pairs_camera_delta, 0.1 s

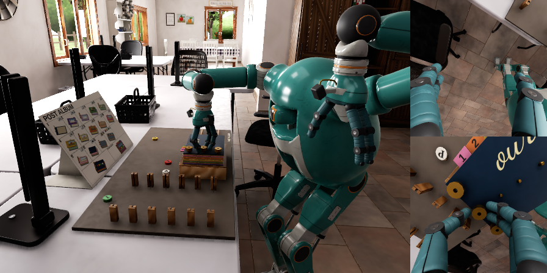R -6 40 1034, 0 94 35, 69 -25 68, 27, tips 0 -23 146, 12 21 146, -12 21 146. L 279 14 599, -1 94 35, -35 -34 88, 126, tips 0 75 145, 12 -74 147, -12 -74 147. Base. Camera 1275, 1 -94 -35

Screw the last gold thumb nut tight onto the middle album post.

R: position x=+1 y=+0 z=-1 rotation rx=+0.2 ry=-27.3 rz=-9.8 grip=+1 thumb thumb_x=+0 thumb_y=+0 thumb_z=+0 index index_x=+0 index_y=-1 index_z=+0 middle middle_x=+0 middle_y=+0 middle_z=+0 | L: position x=+0 y=+0 z=+0 | base forward=+0 left=+0 turn_left=+0.0
